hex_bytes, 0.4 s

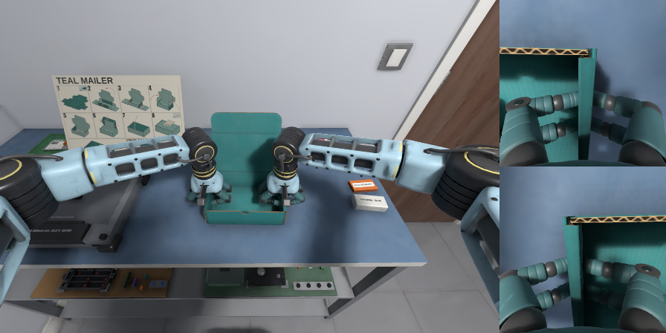R 89 515 362, 0 100 0, -100 0 3, 7, tips 19 -16 107, 19 7 102, -19 7 102, -19 -16 107. L -114 519 367, 1 100 1, -100 1 1, 2, tips 19 11 105, 19 -8 104, -19 -8 104, -19 10 105. Base. Head 0 45. Camera 1379, 0 71 71, 100 0 0

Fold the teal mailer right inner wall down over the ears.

7FE7D17C1800800800FFF8008A477F80072375E80072275A8008EE7357FF805801800800800FEB800800800800800800800800800800800800800800800800800
